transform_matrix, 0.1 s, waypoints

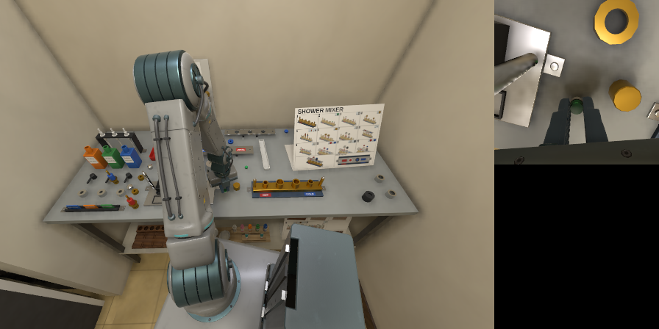R 140 -366 32, 0 0 -100, -80 -59 0, 14. Base. Head -77 49. Camera -59 73 736, 14 -64 -75, -98 -22 0
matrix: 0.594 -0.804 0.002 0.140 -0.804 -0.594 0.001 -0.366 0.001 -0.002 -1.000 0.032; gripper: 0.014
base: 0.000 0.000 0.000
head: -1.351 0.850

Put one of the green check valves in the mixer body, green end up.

matrix: 0.506 -0.862 0.003 0.092 -0.862 -0.506 -0.001 -0.383 0.002 -0.002 -1.000 0.101; gripper: 0.000
base: 0.001 0.000 -0.001
head: -1.338 0.850
